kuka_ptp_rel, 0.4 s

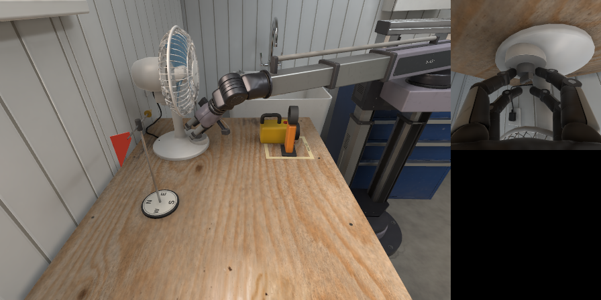R joints 65 209 203 -39 -68 -25, 335 -952 924, -37 -58 -72, 84 -54 0, 29, tips 18 -22 147, 18 23 147, -18 14 144, -18 -14 144. Torso joints 771. Camera 1059 -781 1314, -83 -7 -55, -6 100 -4

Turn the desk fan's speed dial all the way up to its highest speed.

PTP_REL {A1 1.01, A2 -10.5, A3 -10.4, A4 3.62, A5 6.50, A6 -9.34}
GRIP(41.7)
SET_thumb({thumb_x 0.0, thumb_y -7.2, thumb_z 0.2})
SET_index({index_x 0.0, index_y 4.4, index_z 0.1})
SET_middle({middle_x 0.0, middle_y 10.4, middle_z 1.3})
SET_ring({ring_x 0.0, ring_y -10.4, ring_z 1.3})
SET_torso({t1 -1.1})
